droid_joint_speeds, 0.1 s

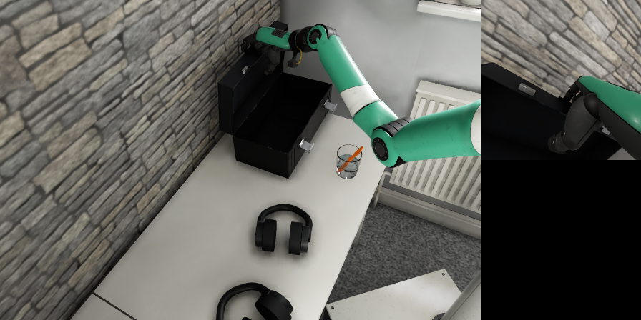R joints 82 34 76 36 -50 -36, 315 -794 312, 31 -43 -85, 50 -68 53, 57, tips 21 5 153, 22 111 154, 9 55 93. Camera 590 283 1035, -11 -67 -74, -96 25 -9

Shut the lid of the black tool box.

[0.14, -0.26, 0.44, 0.05, -0.23, 0.00, 0.52, 0.000, 0.000, 0.000, 0.000, 0.000, 0.000, 0.000, 0.000, 0.000]
